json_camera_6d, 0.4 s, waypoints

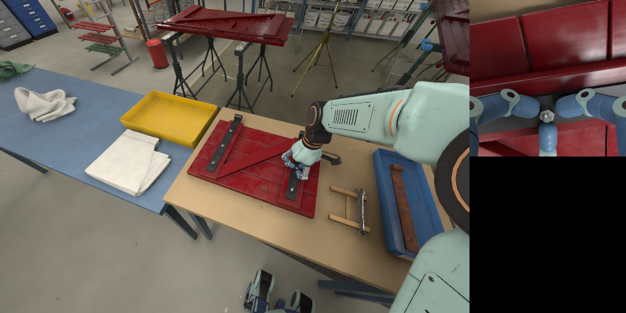R 231 48 627, -1 60 80, -87 39 -30, 19, tips 0 -18 133, 16 9 133, -15 9 132. Base. Camera 582, 0 -58 -81
{"arm": {"position": [0.231, 0.048, 0.627], "rotation": [0.496, 0.700, -0.514, -0.868, 0.395, -0.301], "gripper": 0.019, "thumb": [0.000, -0.018, 0.133], "index": [0.016, 0.009, 0.133], "middle": [-0.015, 0.009, 0.132]}, "base": [0.000, 0.000, 0.000]}

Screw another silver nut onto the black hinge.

{"arm": {"position": [0.231, 0.048, 0.627], "rotation": [0.658, 0.609, -0.443, -0.753, 0.530, -0.390], "gripper": 0.019, "thumb": [0.000, -0.017, 0.132], "index": [0.016, 0.009, 0.133], "middle": [-0.014, 0.008, 0.132]}, "base": [0.000, 0.000, 0.000]}
